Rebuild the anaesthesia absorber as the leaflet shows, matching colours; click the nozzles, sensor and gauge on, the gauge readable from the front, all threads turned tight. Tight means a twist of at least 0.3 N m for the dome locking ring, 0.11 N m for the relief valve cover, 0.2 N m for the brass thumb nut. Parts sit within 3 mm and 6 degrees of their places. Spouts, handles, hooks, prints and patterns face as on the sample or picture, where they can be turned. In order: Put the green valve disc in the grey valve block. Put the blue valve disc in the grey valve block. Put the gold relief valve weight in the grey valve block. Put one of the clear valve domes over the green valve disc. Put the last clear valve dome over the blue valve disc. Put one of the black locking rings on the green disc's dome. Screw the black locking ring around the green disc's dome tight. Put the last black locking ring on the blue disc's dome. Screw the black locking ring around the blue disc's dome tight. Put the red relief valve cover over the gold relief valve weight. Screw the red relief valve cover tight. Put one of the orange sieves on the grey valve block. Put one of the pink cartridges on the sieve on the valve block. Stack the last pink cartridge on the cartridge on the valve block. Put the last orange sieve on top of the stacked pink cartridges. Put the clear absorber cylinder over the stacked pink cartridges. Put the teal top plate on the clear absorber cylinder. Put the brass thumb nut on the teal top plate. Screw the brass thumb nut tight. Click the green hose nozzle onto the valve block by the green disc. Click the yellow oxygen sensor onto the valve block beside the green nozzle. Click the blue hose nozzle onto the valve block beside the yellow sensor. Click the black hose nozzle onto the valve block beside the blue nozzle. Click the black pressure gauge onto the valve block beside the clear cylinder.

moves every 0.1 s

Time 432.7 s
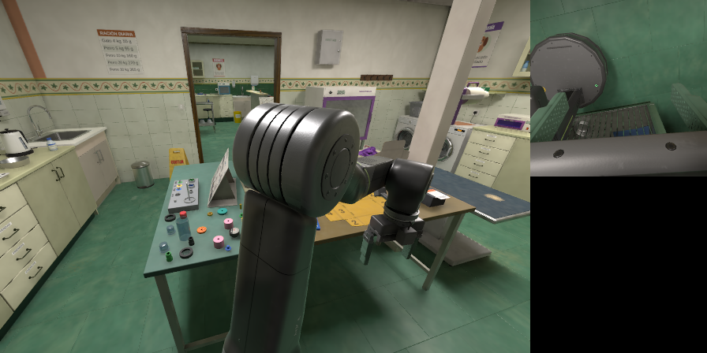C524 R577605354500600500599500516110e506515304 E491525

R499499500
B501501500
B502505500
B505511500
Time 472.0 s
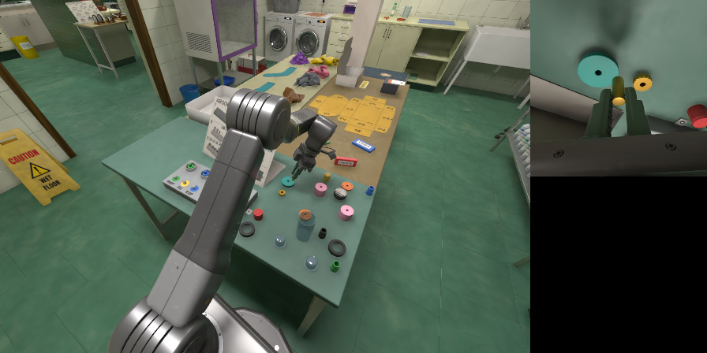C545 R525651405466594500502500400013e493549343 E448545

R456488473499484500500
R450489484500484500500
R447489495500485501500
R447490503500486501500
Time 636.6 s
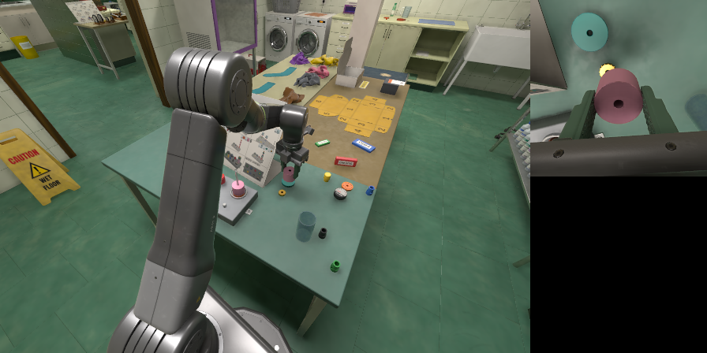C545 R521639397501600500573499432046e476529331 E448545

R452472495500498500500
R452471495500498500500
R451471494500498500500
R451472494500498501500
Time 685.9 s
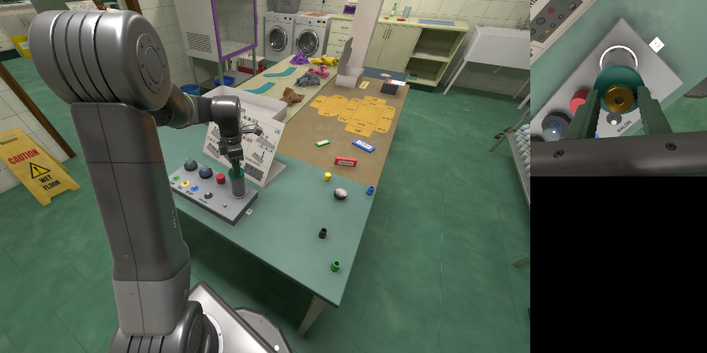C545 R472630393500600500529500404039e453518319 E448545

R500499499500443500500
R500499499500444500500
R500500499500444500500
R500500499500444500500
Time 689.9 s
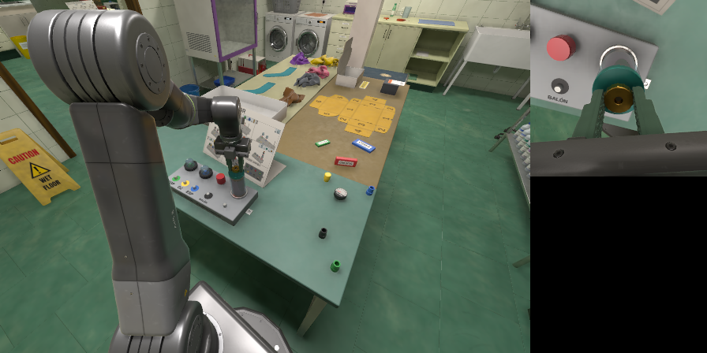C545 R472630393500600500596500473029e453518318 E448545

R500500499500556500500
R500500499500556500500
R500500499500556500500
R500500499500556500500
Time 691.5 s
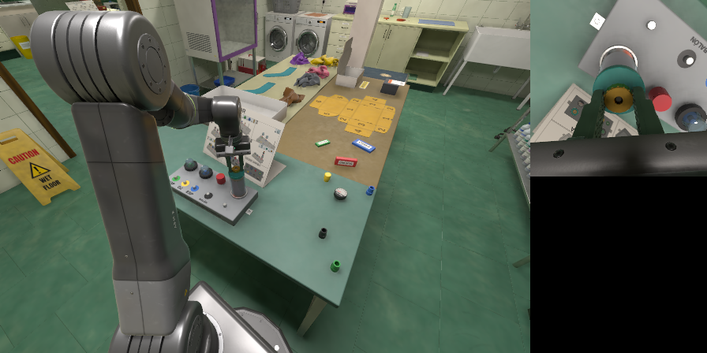C545 R472630393500600499401500486029e454518319 E448545

hold
R500500499500500500510
hold
hold
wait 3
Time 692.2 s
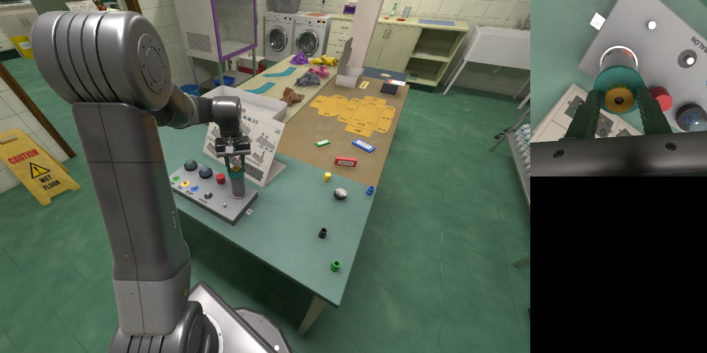C545 R472630393500600499401500486039e453518319 E448545

R499499499500498500500
R499499499500486500500
R500499499500471500500
R500499499501458500500
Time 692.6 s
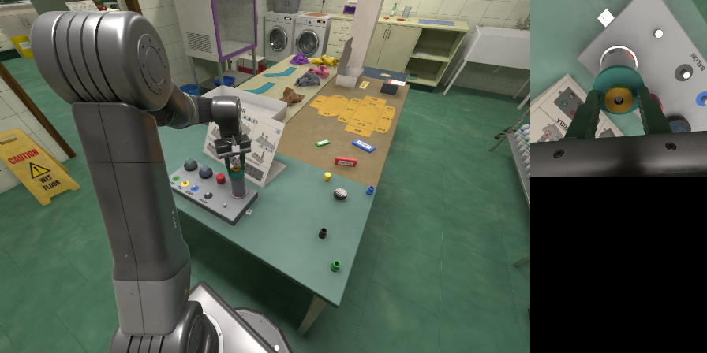C545 R472630393500600499409500458039e453518319 E448545

R500499499501449500500
R499499499500445500500
R499499499500444500500
R500500499500444500500
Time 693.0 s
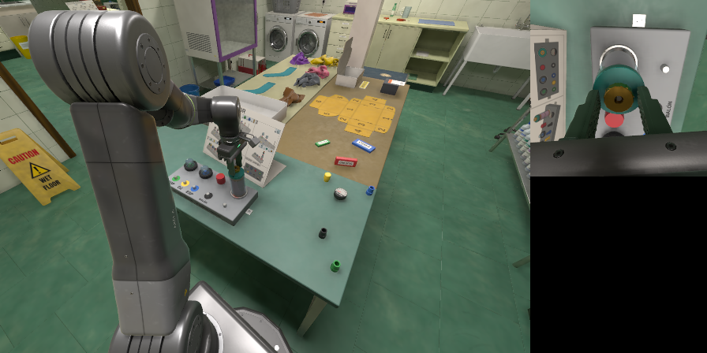C545 R472630393500600500458500409039e453518319 E448545

R500499499500444500500
R500499499500443500500
R500499499500443500500
R500500499500444500500
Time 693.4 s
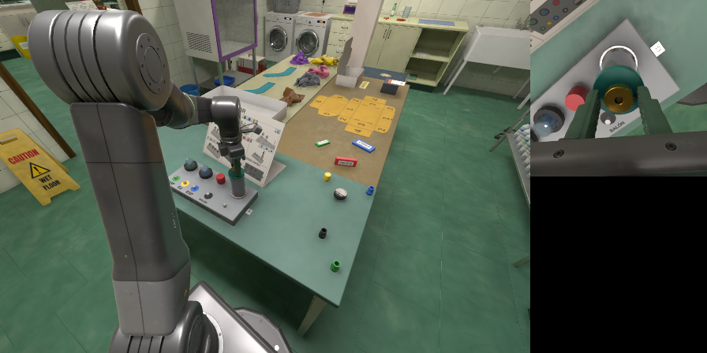C545 R472630393500600500548500412039e453518319 E448545

R500500499500444500500
R500499499500444500500
R499499499500444500500
R499499499500444500500
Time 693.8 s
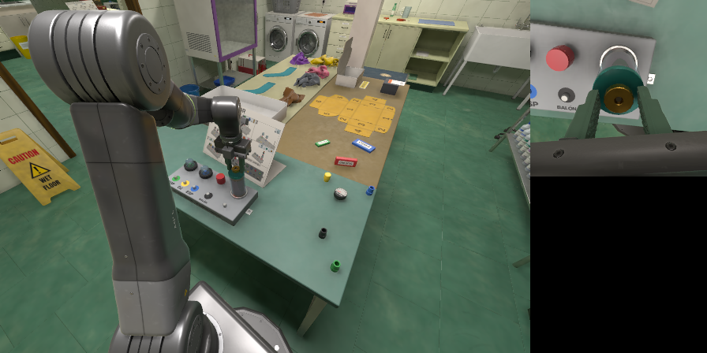C545 R472630393500600500597500476039e453518319 E448545

R500500499500444500500
R500500499500444500500
R500499499500444500500
R499499499500444500500
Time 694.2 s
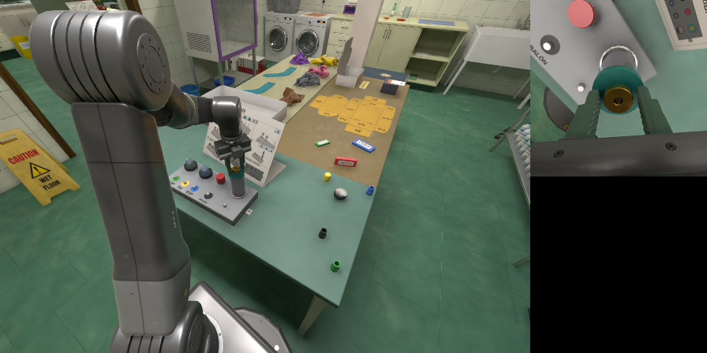C545 R472630393500600500588500547039e453518319 E448545

R500499499500444500500
R500499499500443500500
R500499499501443500500
R499500499501444500500
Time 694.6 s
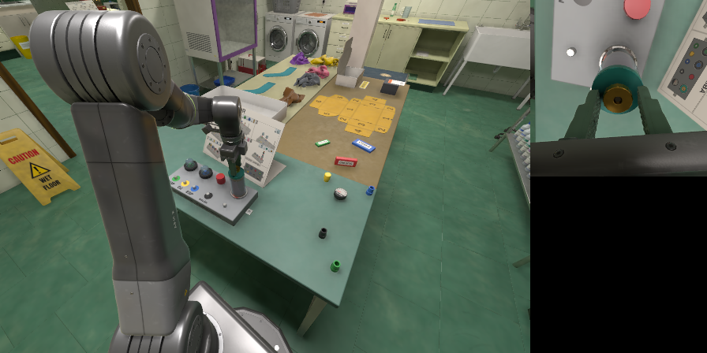C545 R472630393500600500524500597039e454518319 E448545

R500500499500444500500
R500499499500444500500
R500499499500445500500
R500499498500453500500
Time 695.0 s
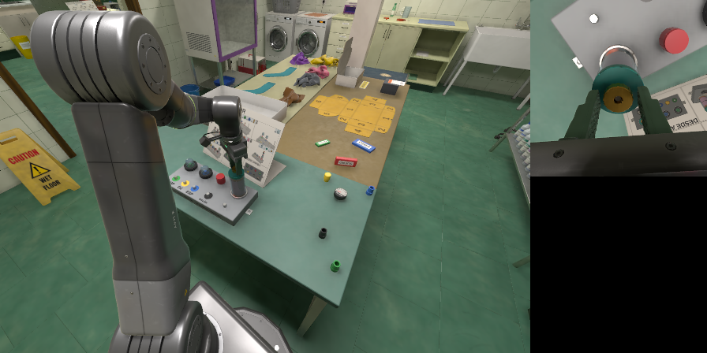C545 R472630393500600500438500579039e454518319 E448545

R499500499500463500461
R500499499500479500500
R500499499
R500499499501499500500
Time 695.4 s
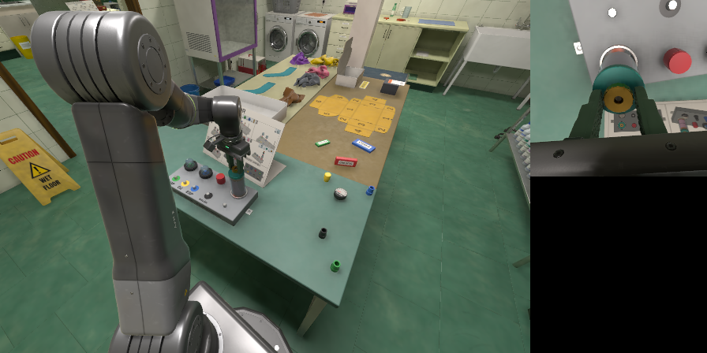C545 R472630393500600499420500560029e454518319 E448545

hold
R499500499500500500500
hold
hold
R499500499500514500500
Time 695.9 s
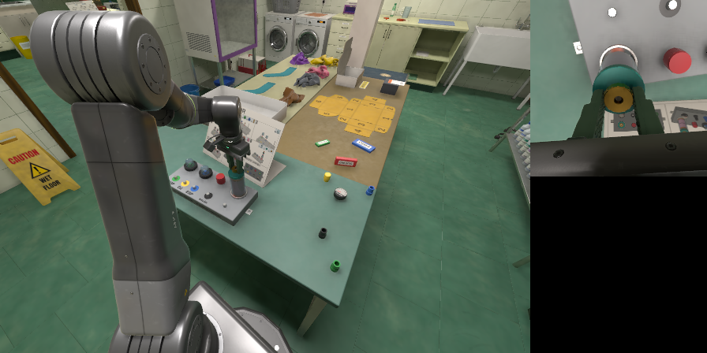C545 R472630393500600500420500560029e453518319 E448545

R500500499500530500500
R500500499500543500500
R499500499500552500500
R499500499500556500500
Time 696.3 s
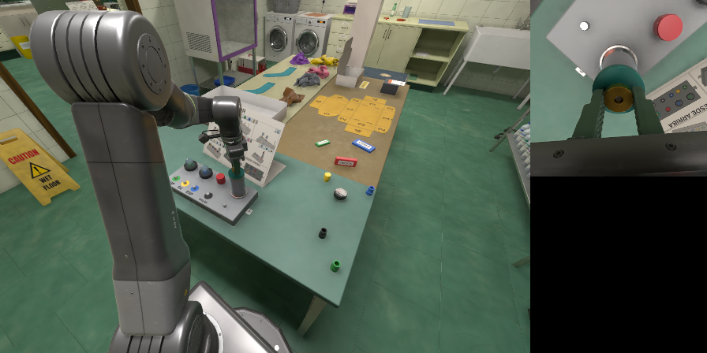C545 R472630393500600500477500597029e453518319 E448545

R499500499500556500500
R499500499500556500500
R499500499500556500500
R499500499500556500500
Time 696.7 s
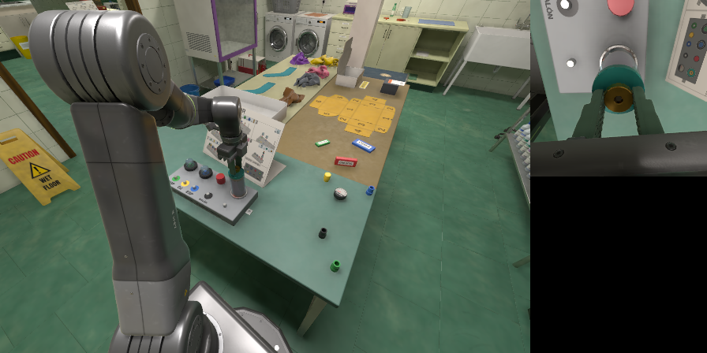C545 R472630393500600500556500583029e453518319 E448545

R499500499500556500500
R499500500500556500500
R499500500500556500500
R500500500500556500500
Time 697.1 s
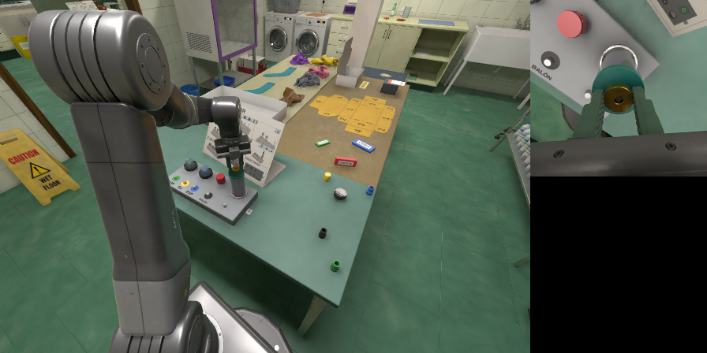C545 R472630393500600500597500525029e453518319 E448545

R500500500500557500500
R500500500500557500500
R500500500500556500500
R500500500500556500500
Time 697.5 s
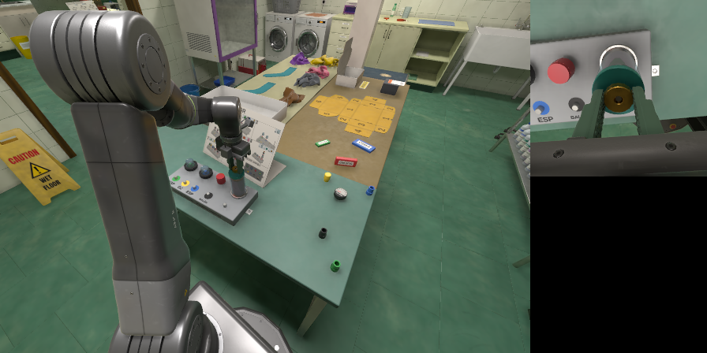C545 R472630393500600500578500437029e454518319 E448545

R500500500500556500500
R500500500500556499500
R500500499500556499500
R500500499500557500500
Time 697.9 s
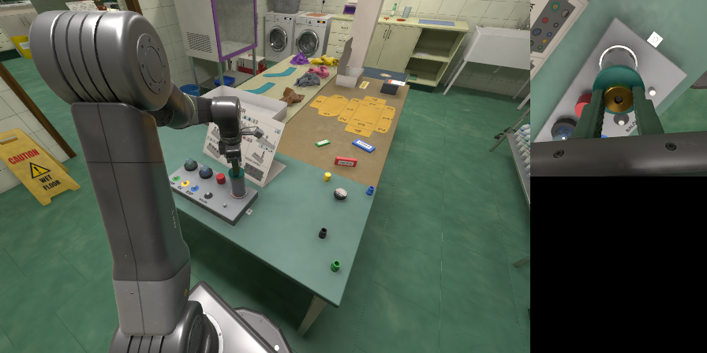C545 R472630393500600500506500400029e453518319 E448545

R500500499500557500500
R500500499500556500500
R500500499500556500500
R500500499500556500500
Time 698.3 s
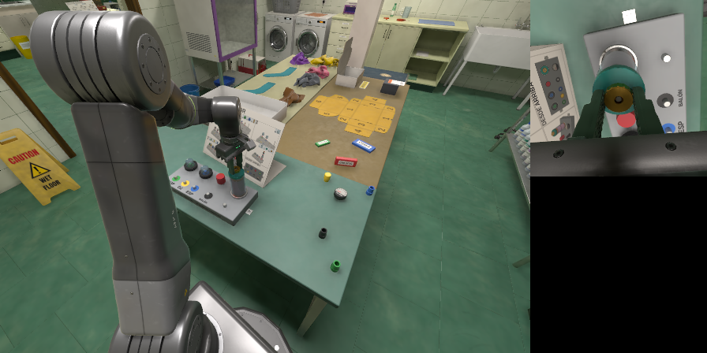C545 R472630393500600500430500429029e453518319 E448545

R500500499500555500500
R500500499500548500500
R500500499500537500500
R500500499500521500500
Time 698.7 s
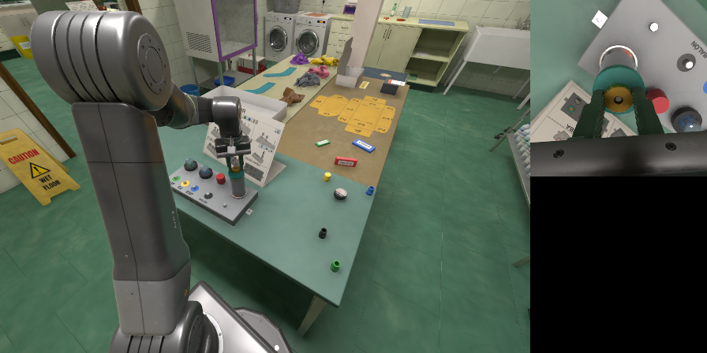C545 R472630393500600500401500483029e454518319 E448545

hold
R500500499500501500500
hold
R500500499500500500510
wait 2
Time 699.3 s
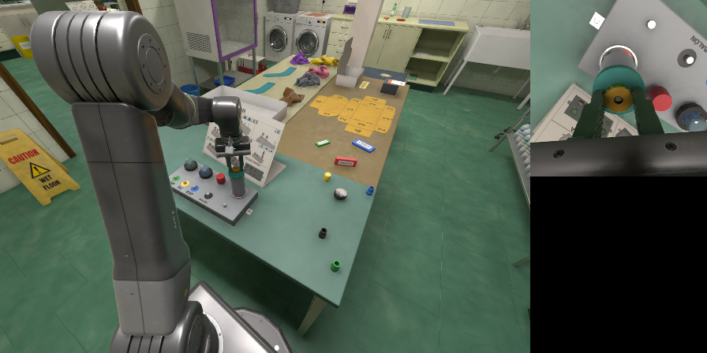C545 R472630393500600500401500486030e454518319 E448545

hold
R499499499500498500500
R499499499500486500500
R500499499500471500500
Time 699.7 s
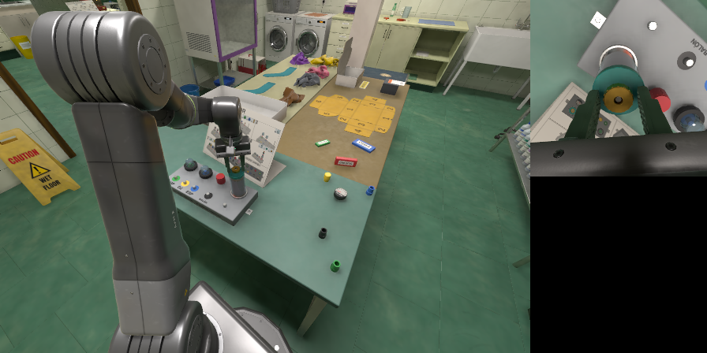C545 R472630393500600500401500483039e453518319 E448545

R500499499500458500500
R500499499500449500500
R500499499500445500500
R500499499500444500500
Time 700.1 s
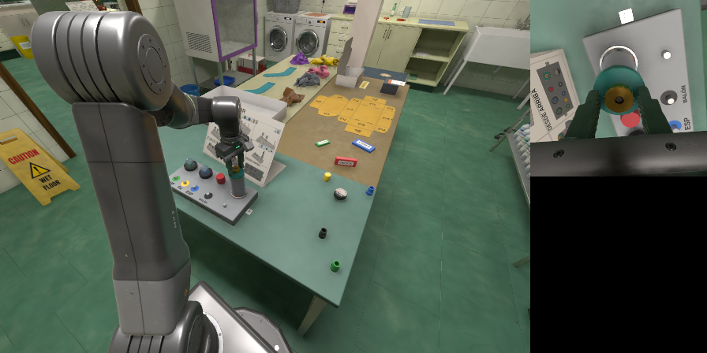C545 R472630393500600499440500420039e453518319 E448545

R499499499500443500500
R499499499500443500500
R500500499500444500500
R500500499500444500500
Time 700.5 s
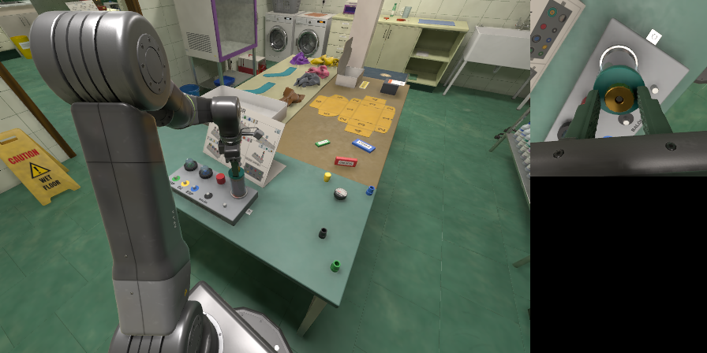C545 R472630393501600500519500402039e453518319 E448545

R500499499500444500500
R500499499500444500500
R500499499500444500500
R500500499500444500500
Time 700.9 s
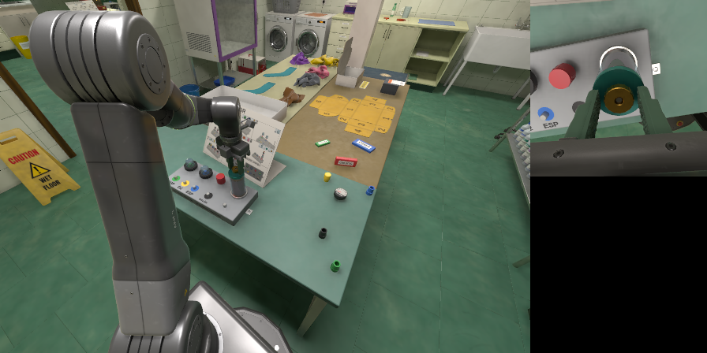C545 R472630393501600500585500448039e453518319 E448545

R499500499500444500500
R499499499500444500500
R500499499500444500500
R500499499500444500500
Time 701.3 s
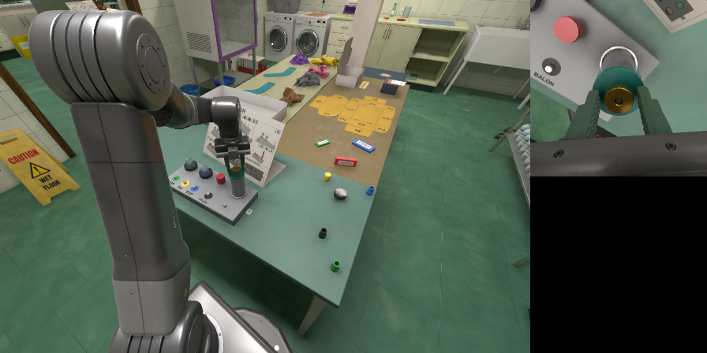C545 R472630393500600500596500527039e453518319 E448545

R500500499500444500500
R500500499500443500500
R500499498500443500500
R499499498500444500500
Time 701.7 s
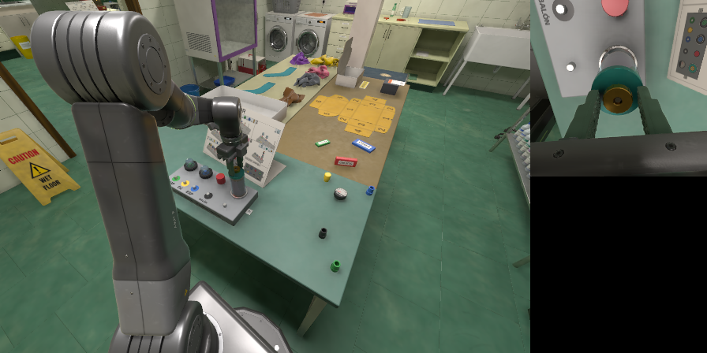C545 R472630393500600500544500590039e454518319 E448545

R499499499500444500500
R500500499500444500500
R500499499500444500500
R500499499500445500500
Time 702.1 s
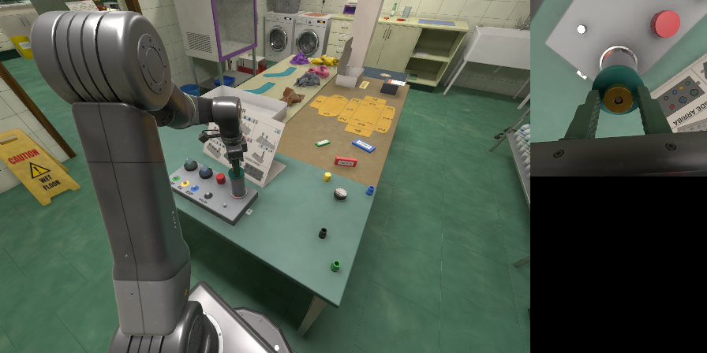C545 R472630393500600500464500593039e453518319 E448545

R500499499500453500500
R500500499500463500461
R500499499500479500500
R499499499
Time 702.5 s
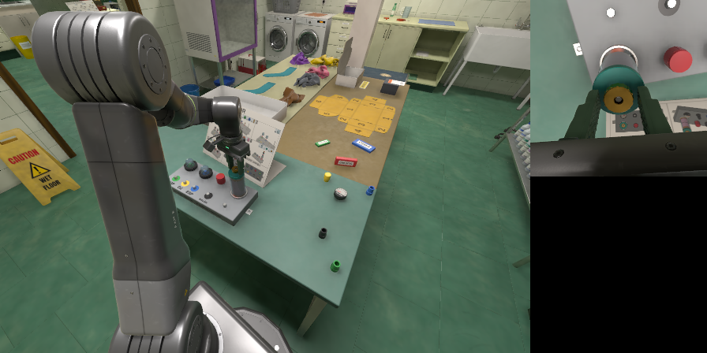C545 R472630393500600499422500562039e453518319 E448545

R499499499501499500500
hold
hold
hold
hold
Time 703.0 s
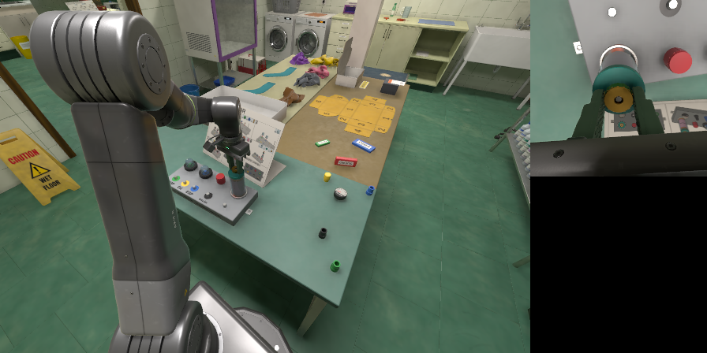C545 R472630393500600500420500560029e453518319 E448545

R499499499500514501500
R499500499500530501500
R499500499500543500500
R499499499500552500500
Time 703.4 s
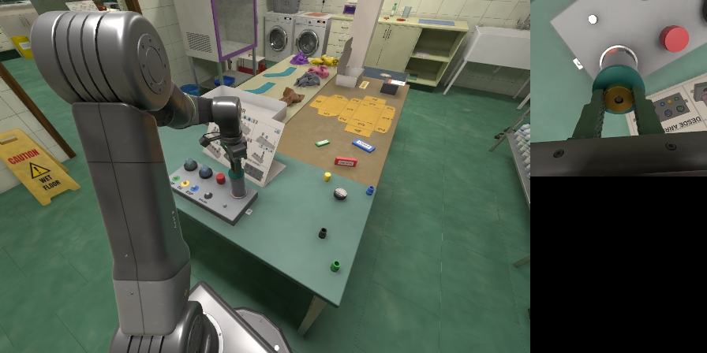C545 R472630393500600500457500590029e453518319 E448545

R499499499500556500500
R499500499500556500500
R499500499500556500500
R499500499500557500500
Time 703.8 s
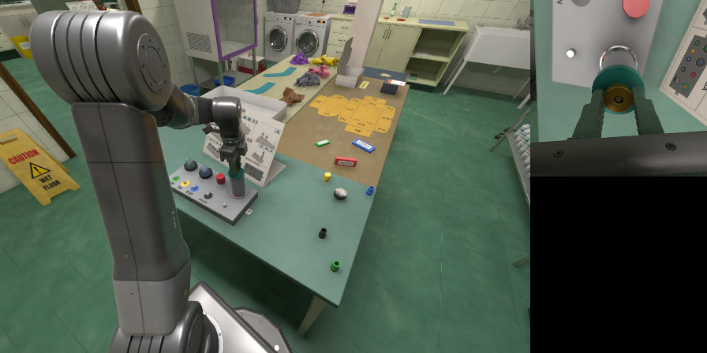C545 R472630393500600500537500593029e453518319 E448545

R499500499500557500500
R499500499500556500500
R499500500500556500500
R499500500500557500500
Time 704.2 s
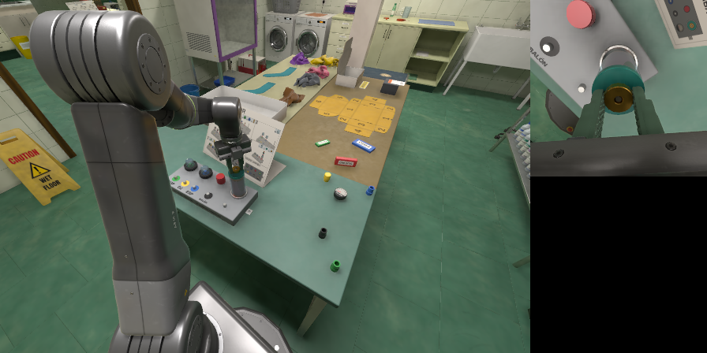C545 R472630393500600500594500535029e453518319 E448545

R499500500500557500500
R500499500500556500500
R500499500500556500500
R500499500500556500500
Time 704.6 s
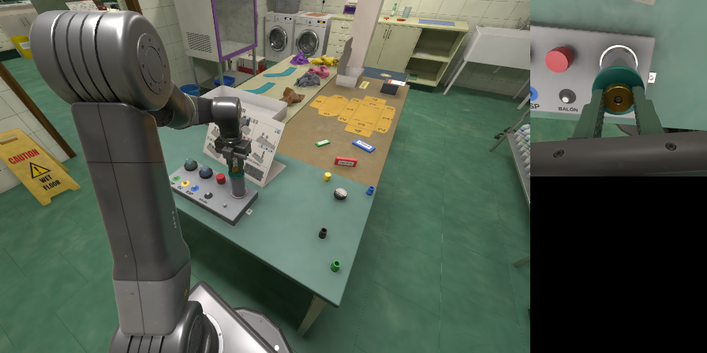C545 R472630393500600500589500454029e454518319 E448545

R500499500500556499500
R500500500500556499500
R500500500500556500500
R500500499500556500500
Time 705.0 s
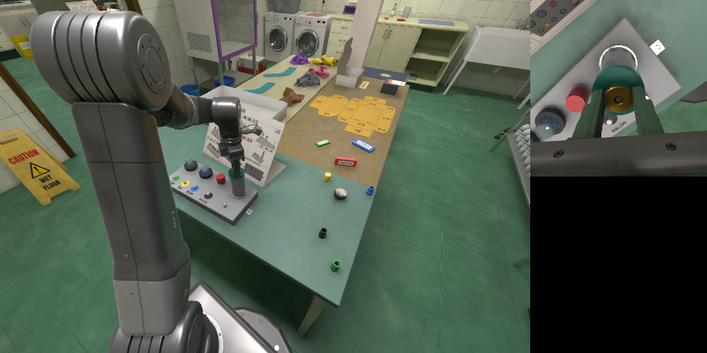C545 R472630393500600500526500404029e453518319 E448545

R500500499500557500500
R500500499500557499500
R500500499500556499500
R500500499500556500500
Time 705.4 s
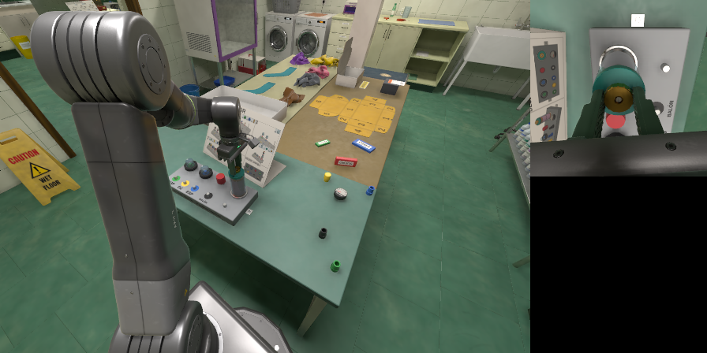C545 R472630393500600500455500411029e453518319 E448545

R500500499500556500500
R500500499500555500500
R500500499500548500500
R500500499500537500500
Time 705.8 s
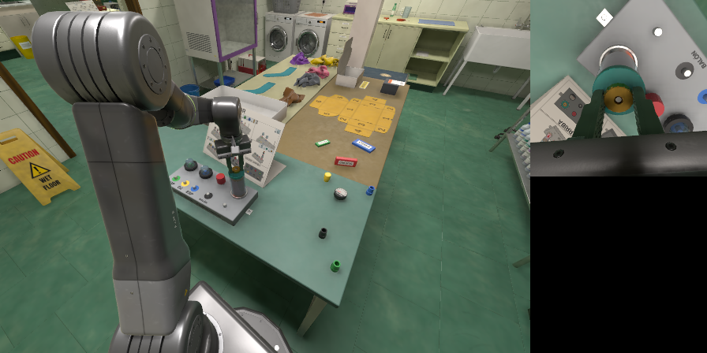C545 R472630393500600499405500468029e453518319 E448545

R500499499500521500500
hold
R500499499500501500500
hold
R500499499500500500510
hold
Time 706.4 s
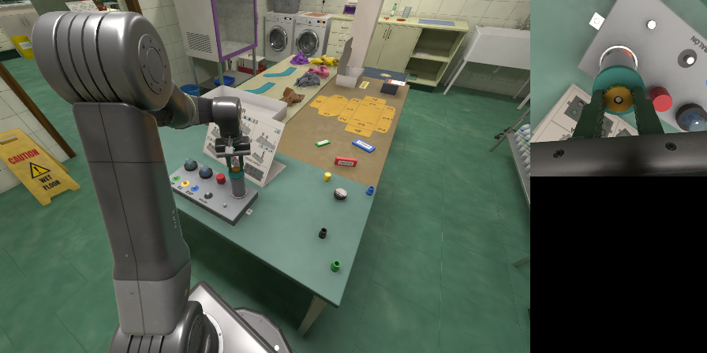C545 R472630393500600500401500486029e454518319 E448545

hold
hold
R499500499500498500500
R499500499500486500500
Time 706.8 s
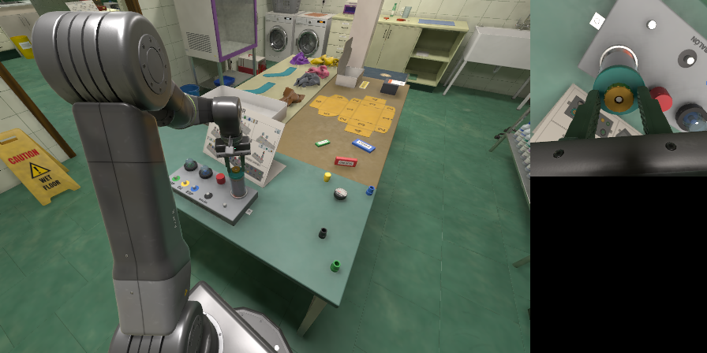C545 R472630393500600499401500485039e453518319 E448545

R500500499500471500500
R500499499500458500500
R500499499500449500500
R500499499500445500500
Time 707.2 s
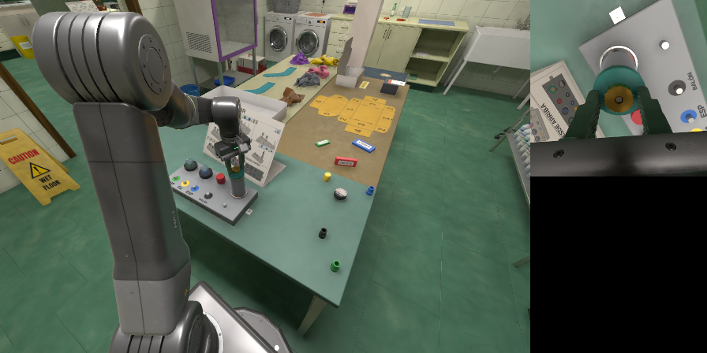C545 R472630393500600499425500434039e453518319 E448545

R500499499500444500500
R500499499500444500500
R499499499500443500500
R499500499500443500500
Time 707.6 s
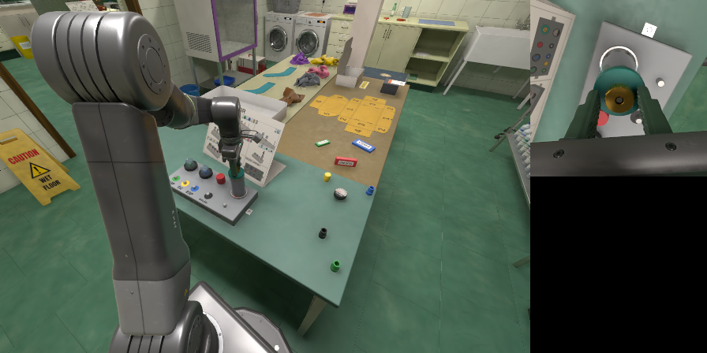C545 R472630393501600500498500400039e453518319 E448545

R500500499500444500500
R500499499500444501500
R500499499500444501500
R500499499500444500500
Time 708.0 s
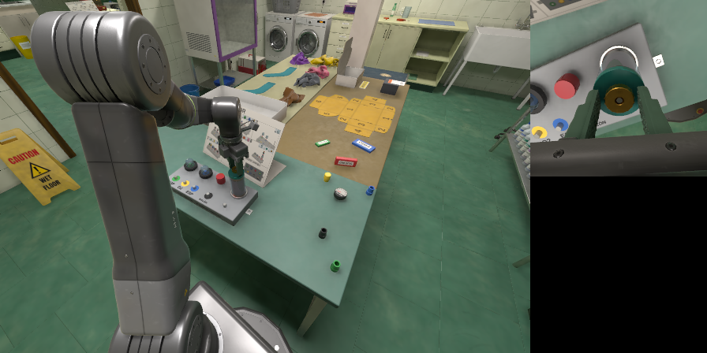C545 R472630393500600500565500424039e453518319 E448545

R500500498500444500500
R499500499500444500500
R500499499500444500500
R500499499500444500500
